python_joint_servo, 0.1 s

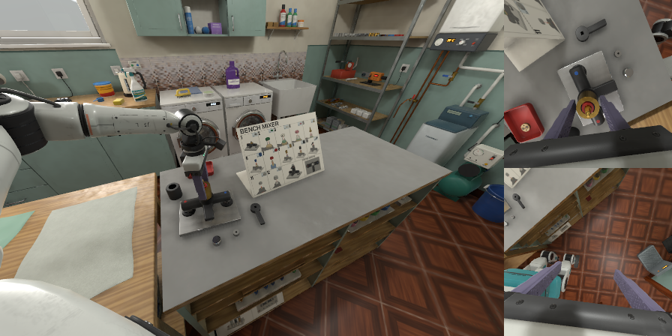R joints 10 132 23 108 -38 102 -150, 290 -332 431, 0 0 -100, 0 -100 0, 128. L joints 109 57 -121 91 -80 75 146, 488 361 112, 0 0 -100, -90 -43 0, 59. Torso joints 372. Base. Head 22 38. Camera 150 33 554, 73 30 -61, 38 -93 0
right.servo_j([0.168, 2.307, 0.408, 1.890, -0.667, 1.784, -2.620])
right.gripper.move(0.128)
left.servo_j([1.900, 0.987, -2.116, 1.591, -1.390, 1.306, 2.542])
left.gripper.move(0.059)
torso.move(0.372)
base.move(0.000, 0.000, 0.000)
head.move(0.389, 0.662)

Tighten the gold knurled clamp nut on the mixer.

left.servo_j([1.899, 0.987, -2.115, 1.591, -1.390, 1.306, 2.541])
left.gripper.move(0.037)
head.move(0.387, 0.662)
